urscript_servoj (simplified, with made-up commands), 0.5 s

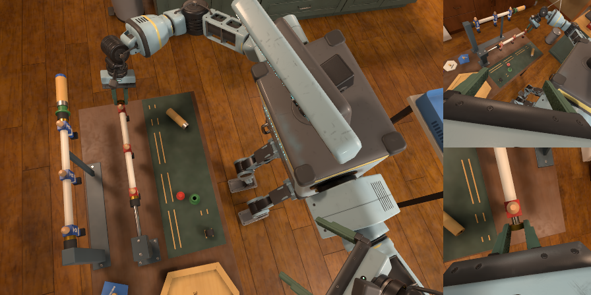R joints 84 60 -62 85 -90 75 -68, 561 -370 138, 20 33 -92, 98 -6 19, 26. L joints 55 101 27 120 -31 84 -2, 253 291 557, 37 -65 -66, -83 -55 8, 110. Torso joints 456. Base. Camera 445 239 1075, -19 -32 -93, -95 31 9
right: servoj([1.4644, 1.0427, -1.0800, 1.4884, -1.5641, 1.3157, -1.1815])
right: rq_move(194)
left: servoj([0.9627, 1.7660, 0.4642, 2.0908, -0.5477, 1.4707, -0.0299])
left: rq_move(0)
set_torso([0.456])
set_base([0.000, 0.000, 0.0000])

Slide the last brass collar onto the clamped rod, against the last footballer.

right: servoj([1.4647, 1.0336, -1.0826, 1.5045, -1.5742, 1.3129, -1.1570])
right: rq_move(254)
left: servoj([0.9634, 1.7648, 0.4638, 2.0905, -0.5484, 1.4718, -0.0297])
